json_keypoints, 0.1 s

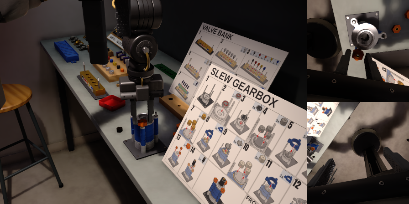R 367 -19 444, 0 0 -100, -25 -97 0, 110. L 417 326 120, 0 0 -100, 100 4 0, 32. Camera 385 -447 567, 7 89 -46, 100 -9 -1
{"right": {"points": [367.0, -19.2, 564.1, 382.8, 43.9, 444.1, 350.3, -82.0, 444.1]}, "left": {"points": [416.5, 325.2, 239.6, 442.5, 326.8, 119.7, 391.1, 324.6, 119.6]}}

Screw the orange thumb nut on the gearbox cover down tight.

{"right": {"points": [367.0, -18.9, 564.0, 382.8, 44.2, 444.0, 350.4, -81.7, 443.9]}, "left": {"points": [415.9, 326.1, 239.4, 438.6, 339.6, 119.5, 394.9, 312.3, 119.3]}}
